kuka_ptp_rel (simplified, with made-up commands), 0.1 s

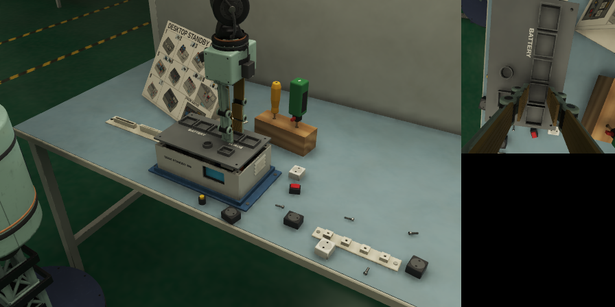R joints 49 39 115 0 25 -139, 482 -524 146, 0 0 -100, 100 1 0, 40. Torso joints 187. Base. Camera -357 -1098 759, 68 47 -56, 56 -83 -2

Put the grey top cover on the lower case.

PTP_REL {A1 0.04, A2 0.17, A3 -0.04, A4 0.00, A5 -0.13, A6 -0.04}
GRIP(0.6)
